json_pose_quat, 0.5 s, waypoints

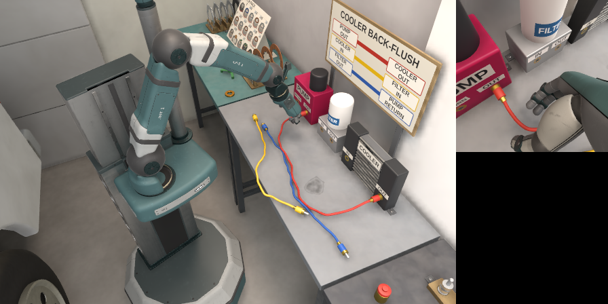R 103 547 860, -56 30 -77, 83 18 -53, 46, tips 15 17 124, 21 77 125, 4 77 125. Base. Camera 832 -183 1696, -60 37 -71, 60 79 -10
{"arm": {"position": [0.103, 0.547, 0.860], "rotation": [0.329, -0.635, -0.694, 0.082], "gripper": 0.046, "thumb": [0.015, 0.017, 0.124], "index": [0.021, 0.077, 0.125], "middle": [0.004, 0.077, 0.125]}, "base": [0.000, 0.000, 0.000]}

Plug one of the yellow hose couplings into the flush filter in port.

{"arm": {"position": [0.068, 0.521, 0.857], "rotation": [0.256, -0.426, -0.867, 0.042], "gripper": 0.045, "thumb": [0.015, 0.016, 0.124]}}
